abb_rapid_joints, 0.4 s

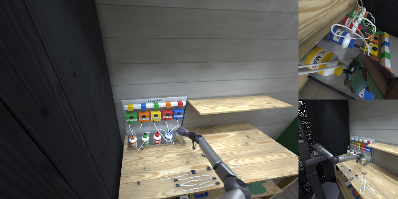R joints 66 108 89 59 -31 30 -161, 748 -284 165, 91 -25 -34, 26 97 -3, 0, tips 17 36 106, 18 59 109, 7 43 68, -10 41 60, -22 40 55. Torso joints 832. Base. Camera 33 140 926, 87 -11 -47, -13 -99 0
MoveAbsJ [66.4,108.5,88.9,58.6,-30.8,29.6,-160.8], vmax, fine, tool0;
g_MoveTo 0.3;
Set_thumb [16.8,35.7,106.4];
Set_index [18.1,58.7,108.5];
Set_middle [6.7,43.3,68.3];
Set_ring [-10.0,41.0,59.8];
Set_little [-21.6,39.9,54.7];
Set_torso [832.3];
Set_base [0.0,0.0,0.0];

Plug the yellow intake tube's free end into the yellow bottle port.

MoveAbsJ [66.6,108.5,88.8,58.8,-30.9,29.5,-160.8], vmax, fine, tool0;
g_MoveTo 7.4;
Set_thumb [17.4,31.1,107.0];
Set_index [18.0,64.0,107.6];
Set_middle [6.0,44.2,74.0];
Set_ring [-10.0,41.1,63.6];
Set_little [-21.1,39.0,59.2];
